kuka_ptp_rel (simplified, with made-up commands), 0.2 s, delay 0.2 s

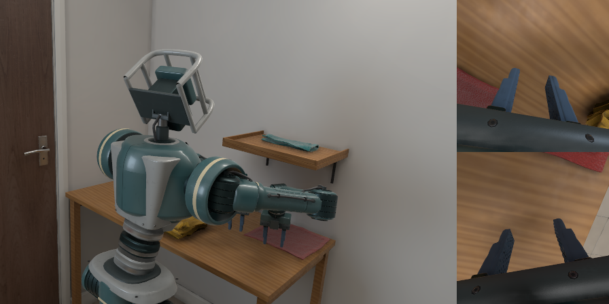R joints 81 35 -99 95 -102 74 35, 482 -146 79, 6 1 -100, 44 -90 2, 55. L joints 81 18 -100 88 77 -76 -81, 471 35 77, 7 1 -100, -44 90 -3, 36. Torso joints 409. Base. Camera -679 -835 754, 75 62 -24, 65 -76 8

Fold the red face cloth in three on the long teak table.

R: PTP_REL {A1 -0.82, A2 -2.82, A3 0.89, A4 -6.71, A5 1.62, A6 0.19, A7 0.84}
L: PTP_REL {A1 -0.73, A2 -2.36, A3 0.50, A4 -6.80, A5 1.64, A6 0.01, A7 -9.71}
